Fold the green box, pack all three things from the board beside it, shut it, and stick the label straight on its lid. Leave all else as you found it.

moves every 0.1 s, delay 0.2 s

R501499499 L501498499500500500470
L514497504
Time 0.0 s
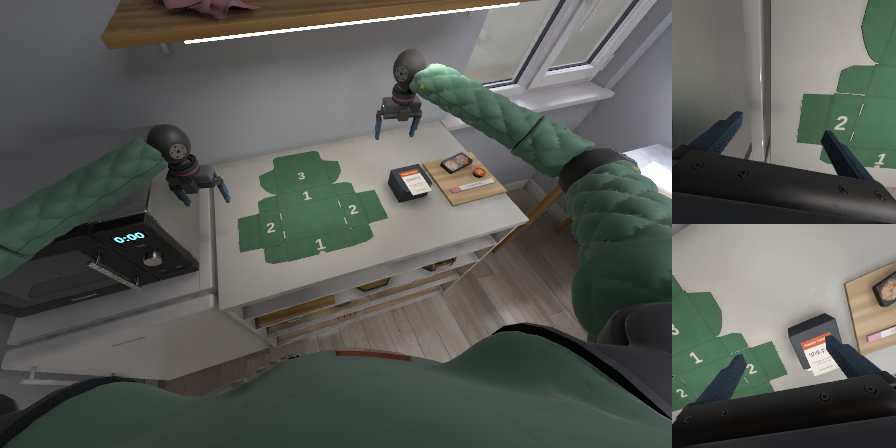C556 R551635431500600500599500511110e639593339 L402650371500600500599500511110e323600271 E493555

L535494511500500500460
R501499499 L551492516500500500469
L500499499
hold
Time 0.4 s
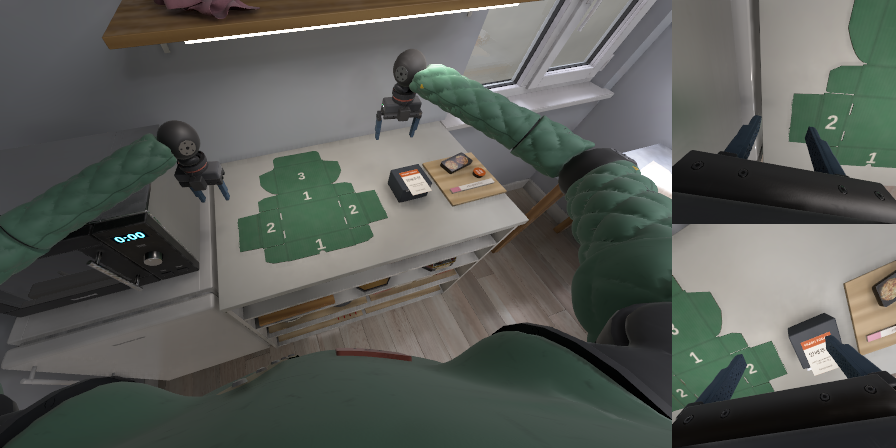C556 R551635431500600500599500511110e638593340 L406649373500600500599500511050e326602275 E493555

hold
hold
hold
hold
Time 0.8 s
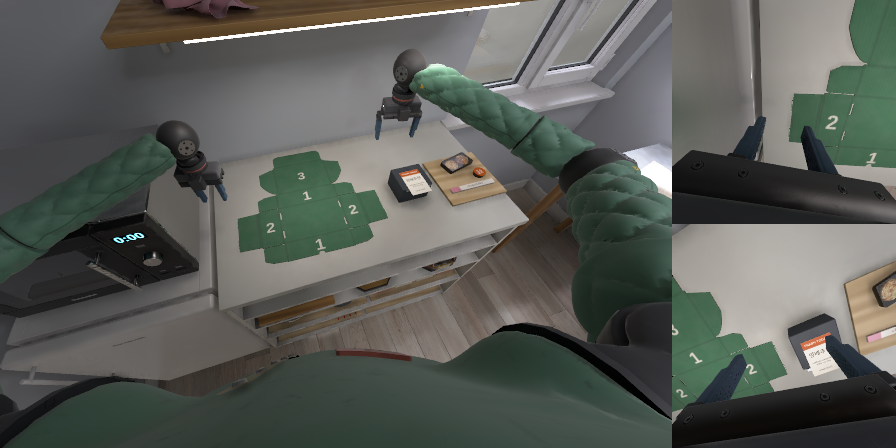C556 R551635430500600500599500511110e639593339 L407649373500600500599500511050e326602275 E493555

Le502496508
Le499487510
Le497481511
Le497480511
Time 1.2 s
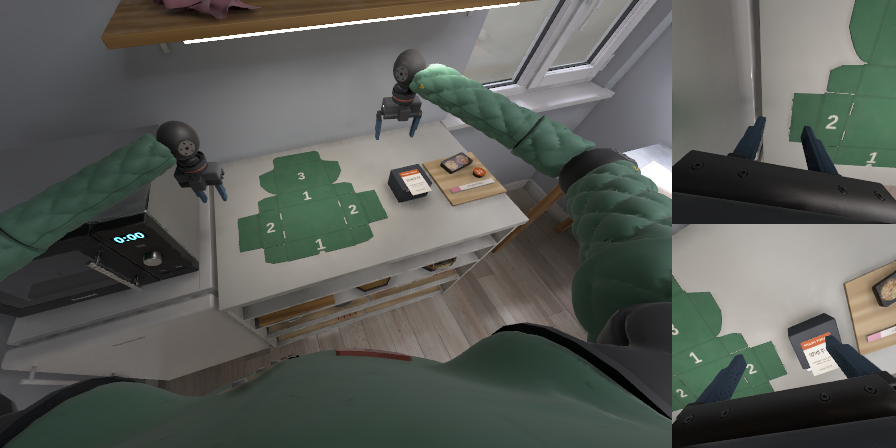C556 R551635431500600500599500511110e639593339 L407649373500600500599500511050e325599276 E493555

Le497480511
L501498499e498480512
Le499481512
Le499481511
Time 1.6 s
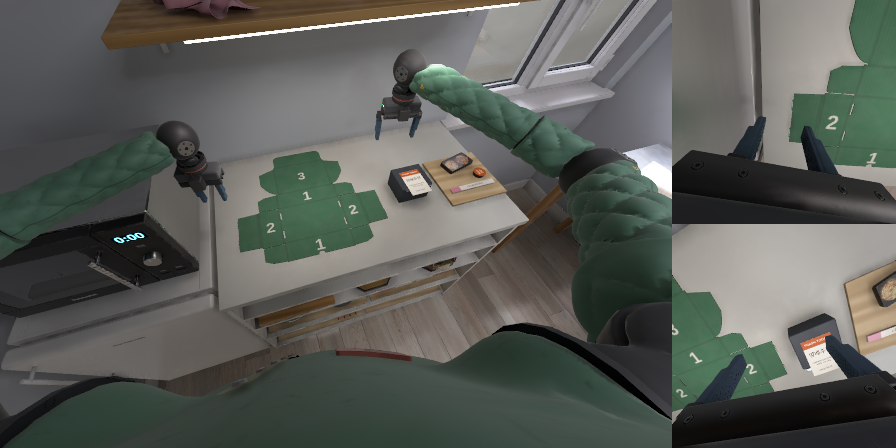C556 R551635430500600500599500511110e639593339 L407649373500600500599500511050e322590278 E493555

Le499481511
Le500481512
Le501482512
Le501483511
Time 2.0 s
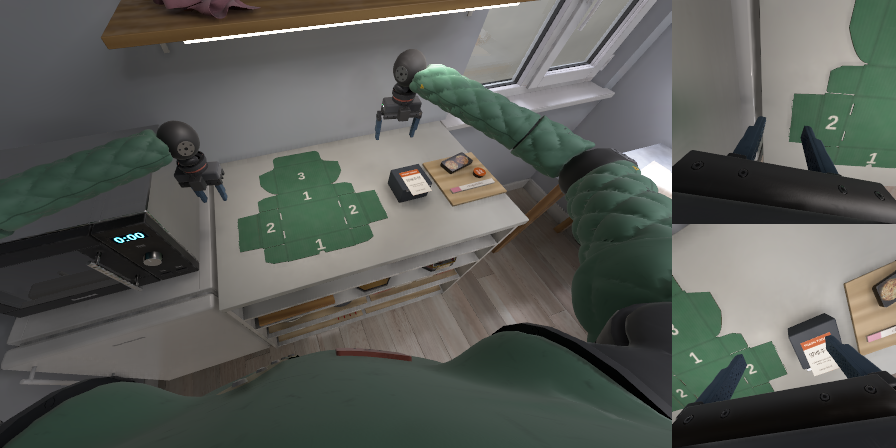C556 R551635430500600500599500511110e639593339 L407649373500600500599500511050e320581281 E493555

Le502486511
hold
hold
hold
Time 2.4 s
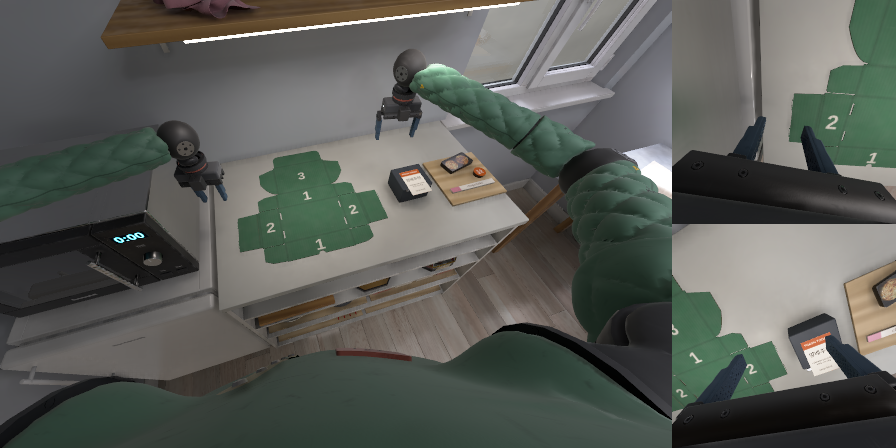C556 R551635430500600500599500511110e639593339 L407649373500600500599500511050e320574282 E493555

B499499501
B497494504
B494486510
B491478516
B488470522
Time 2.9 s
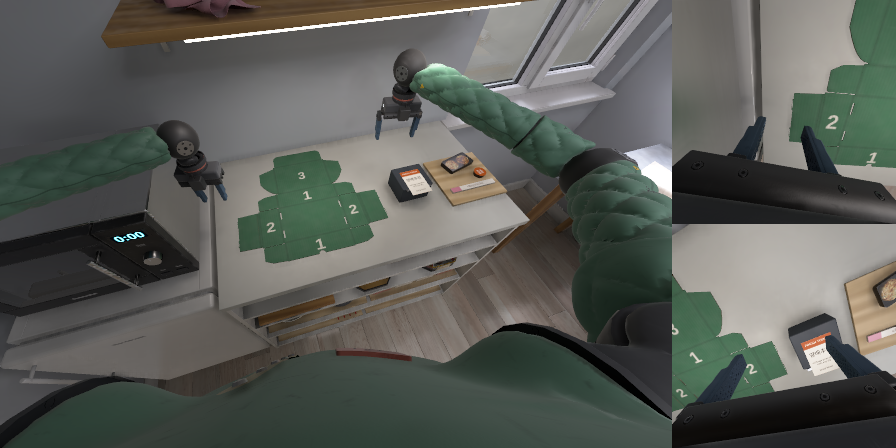C556 R551635430500600500599500511110e640593339 L407649372500600500599500511050e321574281 E493555

B485463527
B483457532
B480450537
B478444541
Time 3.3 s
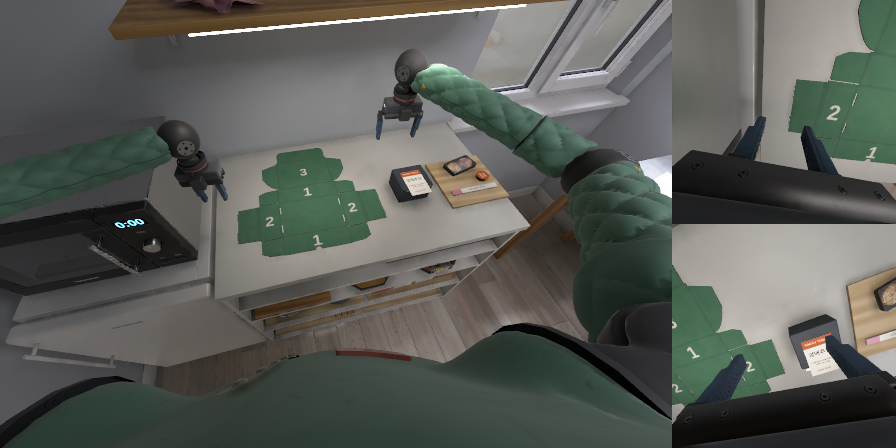C556 R552635430500600500599500511110e640593339 L407649372500600500599500511050e320574282 E493555

B476440544
B476438546
B475434549
B474433550
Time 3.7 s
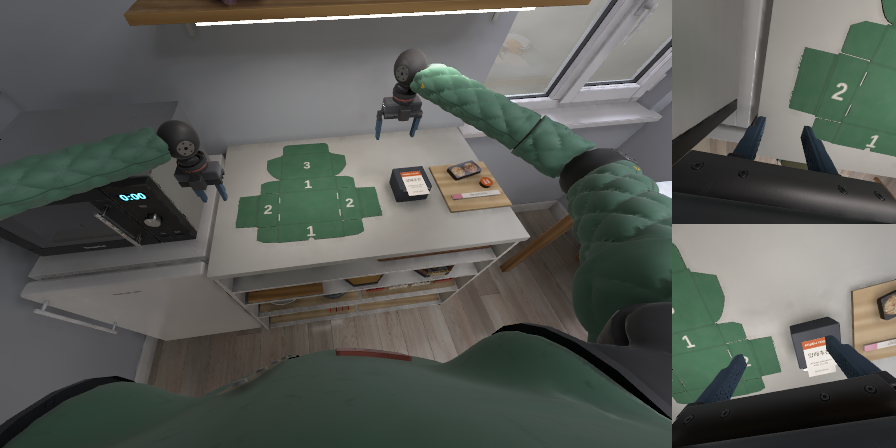C556 R552635430500600500599500511110e641593341 L407649373500600500599500511050e323574278 E493555

B474434549
B474434549
B475436547
B476440544
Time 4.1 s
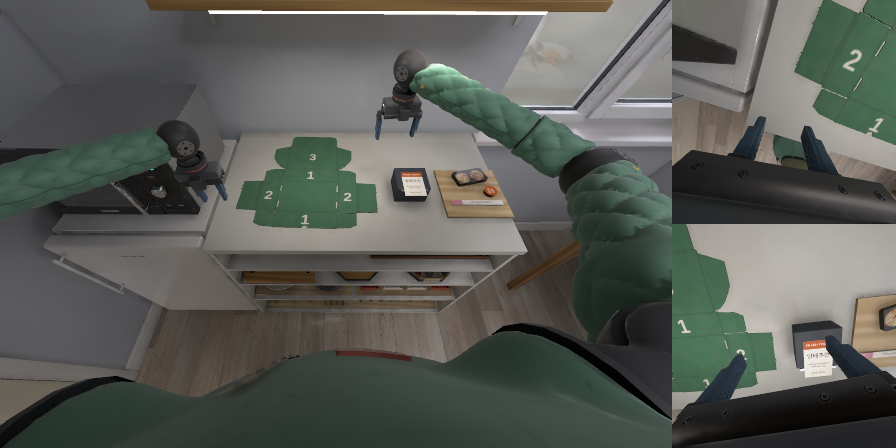C556 R551635431500600500599500511110e640593341 L407649373500600500599500511050e322574278 E493555

B478443542
B480447539
B482454534
B484461529
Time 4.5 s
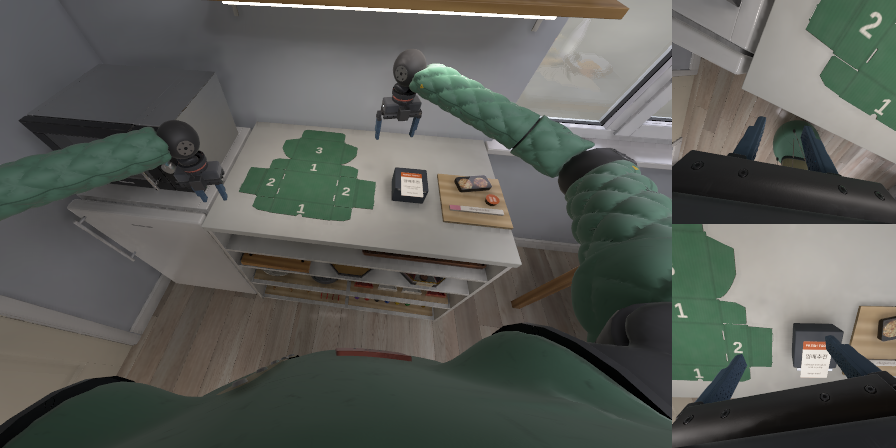C556 R551635431500600500599500511110e639593341 L407649373500600500599500511050e321574280 E493555

B487468524
B490475519
B492483514
B496491507
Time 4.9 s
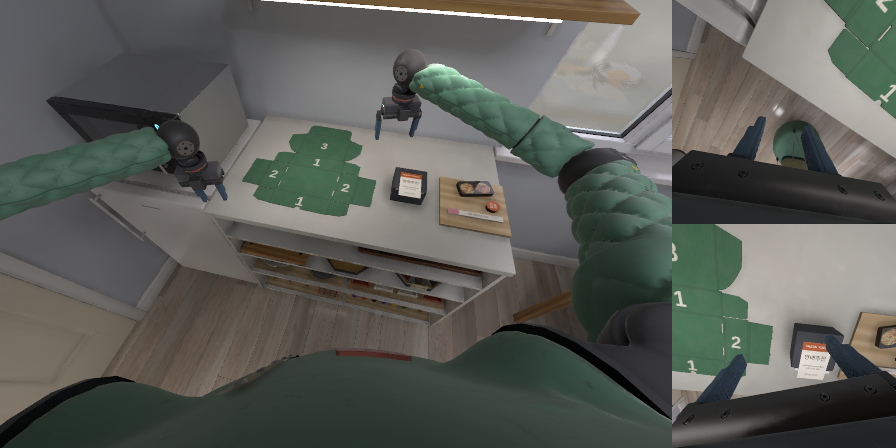C556 R551635431500600500599500511110e638593341 L406649373500600500599500511050e320574281 E493555

hold
hold
hold
hold
